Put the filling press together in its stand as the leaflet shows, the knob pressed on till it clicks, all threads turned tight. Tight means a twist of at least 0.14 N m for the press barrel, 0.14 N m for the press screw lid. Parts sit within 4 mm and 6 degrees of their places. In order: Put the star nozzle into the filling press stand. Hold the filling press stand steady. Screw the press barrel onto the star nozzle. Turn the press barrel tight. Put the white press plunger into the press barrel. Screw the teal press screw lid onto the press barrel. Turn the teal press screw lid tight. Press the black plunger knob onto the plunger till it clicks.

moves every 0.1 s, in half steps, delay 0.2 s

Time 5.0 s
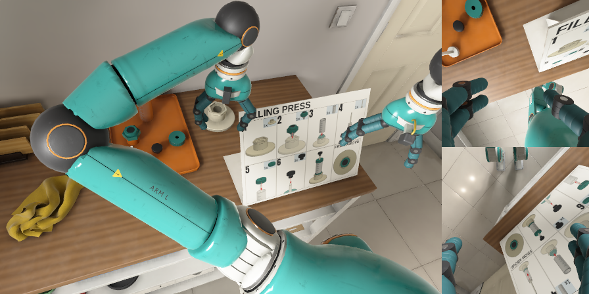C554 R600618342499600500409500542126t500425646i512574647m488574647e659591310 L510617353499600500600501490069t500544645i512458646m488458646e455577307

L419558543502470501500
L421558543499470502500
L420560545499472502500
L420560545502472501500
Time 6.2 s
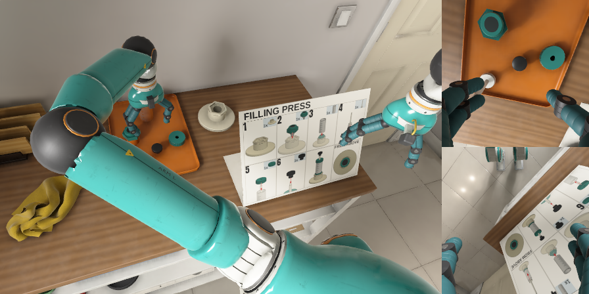C554 R600618342499600500409500542126t500425646i512574647m488574647e659591310 L463652380500600499588500548075t500547645i512455647m488455647e454579308

L439548536500472500500
L451538529502472501500
L466526520501476502500
L480516511501484502500
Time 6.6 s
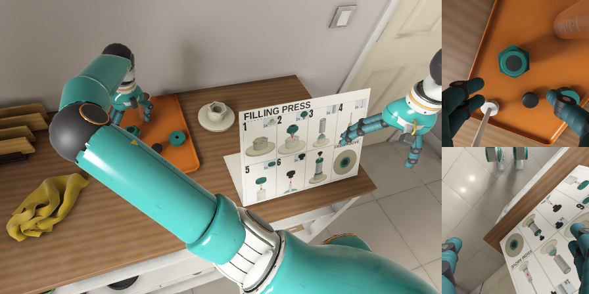C554 R600618342499600500409500542126t500425646i512574647m488574647e659591310 L446665390501600499573500568075t500547645i512455647m488455647e453587318

L492508506
hold
L500500500500500500500
hold
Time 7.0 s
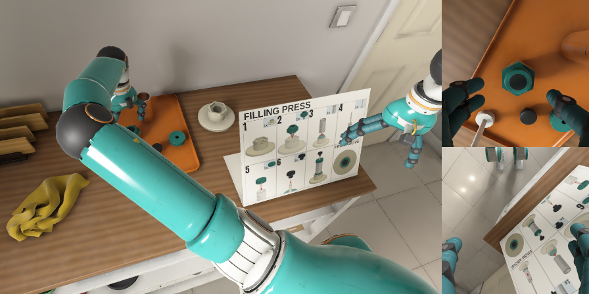C554 R600618342499600500409500542126t500425646i512574647m488574647e659591310 L442668392500600500566500575075t500547645i512455647m488455647e453591321

L500506500t500496500i500505500m500505500
L501522504
L500534506t500495500i500505500m500505500
L500538506500498500500t500495500i500505500m500505500
L499534504t500495500i500505500m500505500
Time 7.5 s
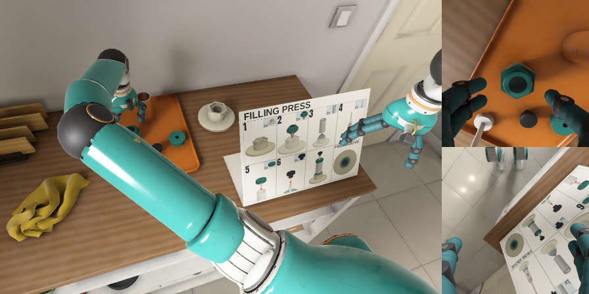C554 R600618341499600500409500542126t500425646i512574647m488574647e659591310 L442671393500600500566500575069t500544645i512458647m488458647e453591322

L500528500t500495500i500505500m500505500
L500518500t500495500i500505500m500505500
Lt500495500i500505500m500505500
Lt500495500i500505500m500505500
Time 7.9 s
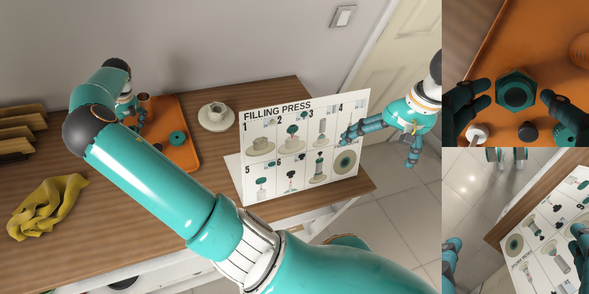C554 R600618342499600500409500542126t500425646i512574647m488574647e659591310 L442678394500600500565500576058t500538645i512463647m488463647e453594324

Lt500495500i500505500m500505500
Lt500495500i500505500m500505500
Lt500499500i500505500m500505500
L500494500500498500500t500495499i500504499m500504499
L500482500500492500500t500488497i500508498m500508498
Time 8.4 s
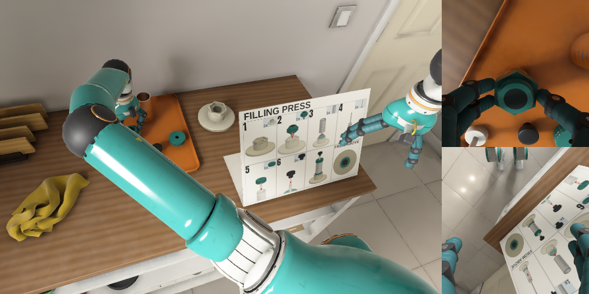C554 R600618342499600500409500542126t500425646i512574647m488574647e659591310 L442678394500600500565500576048t500533646i512468647m488468647e453595325

L502466501500484500500t500481495i500512497m500512497
L504450501500474500500
L514444508500464500500i500513497m500513497
L537452518500456500500
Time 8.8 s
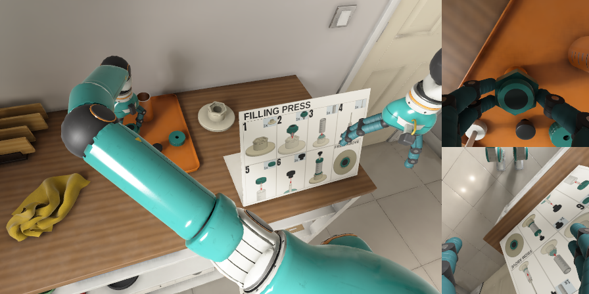C554 R600618342499600500409500542126t500425646i512574647m488574647e659591310 L442674394500600500561500580045t500532645i512470647m488470647e453593324

L560462530500454500500
L581470540500452500500
L592476544500452500500
L600480546500452500500
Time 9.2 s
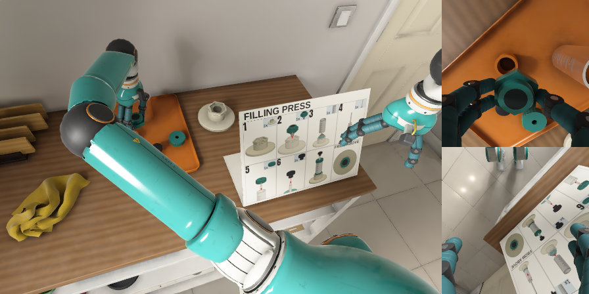C554 R600618341500600500409500542126t500425646i512574647m488574647e659591310 L450664397500600500534500594045t500532645i512470647m488470647e454593324

L600486546500452500500
L601490547500452500500e530540559
L601494547500452500500
L601496547500452500500
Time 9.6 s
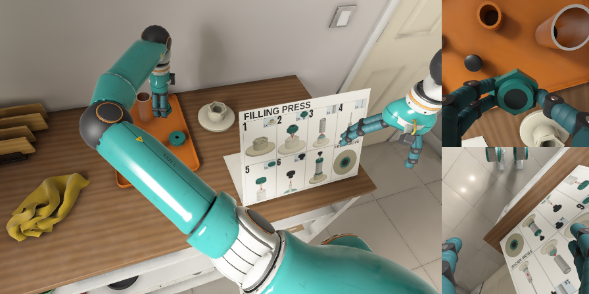C554 R600618341500600500409500542126t500425646i512574647m488574647e659591310 L471659407500600500499500600045t500532645i512470647m488470647e457601334

L600504546500452500500
L599504548502452501500
L594508543502452501500
L582514536500452500500
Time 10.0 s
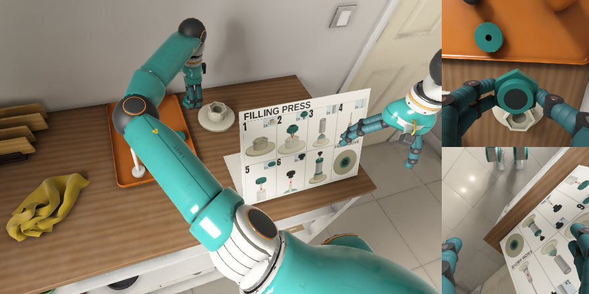C554 R600618342500600500409500542126t500425646i512574647m488574647e659591310 L492658417500600500464500593045t500532645i512470647m488470647e467609348

L563516529500456500500
L544516522500464500500
L526512513502474501500
L511506505502486501500
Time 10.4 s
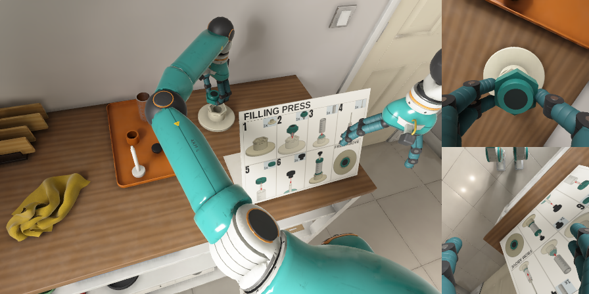C554 R600618342500600500409500542126t500425646i512574647m488574647e659591310 L510661425500600500434500575045t500532645i512470647m488470647e480614358

hold
hold
L498516501498500499500
L497532503
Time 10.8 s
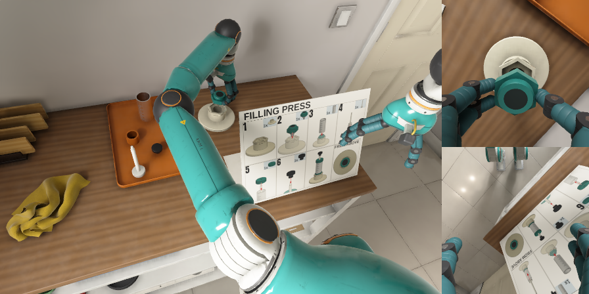C554 R600618341500600500409500542126t500425646i512574647m488574647e659591310 L513663427500600500425500566045t500532645i512470647m488470647e483615360

L497540503499500498500
L498536501
L500528500500500500500
L501522498
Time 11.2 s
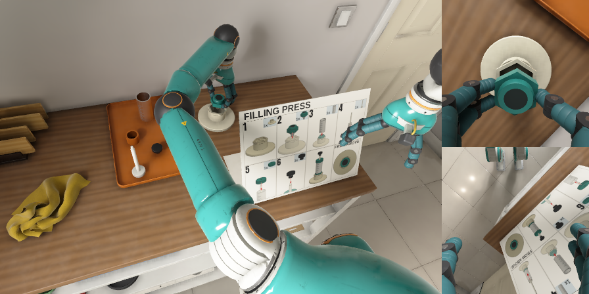C554 R600618342499600500409500542126t500425646i512574647m488574647e659591310 L513667427500600499425501566045t500532645i512470647m488470647e483617360

L500514500
L500510500
L500508500
L500506500
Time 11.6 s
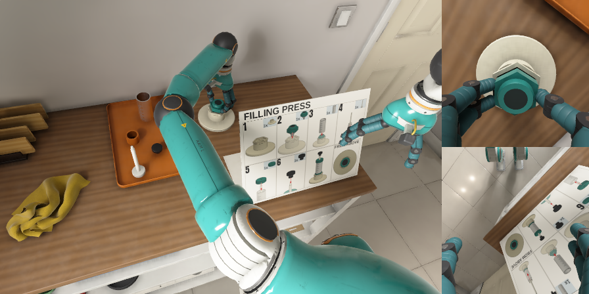C554 R600618342499600500409500542126t500425646i512574647m488574647e659591310 L513673427501600499425501566045t500532645i512470647m488470647e483619360

hold
hold
L498504499500502500500t500487497i500510498m500510498
L498504499500504500500t500496499i500503499m500503499
Lt500501500i500499500m500499500
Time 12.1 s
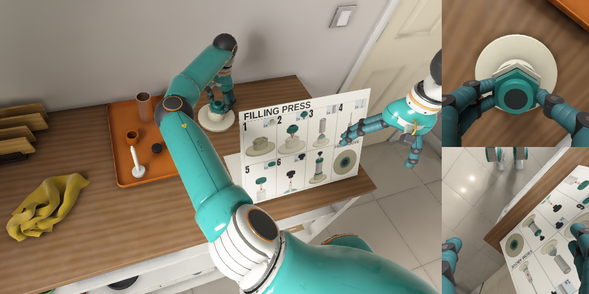C554 R600618341499600500409500542126t500425646i512574647m488574647e659591310 L513674427501600499425501566045t500532645i512470647m488470646e483620360

Lt500502500i500498500m500498500
Lt500503500i500496500m500496500
L500500500t500504500i500495500m500496500
L500488500499496502500t500509500i500489500m500491500
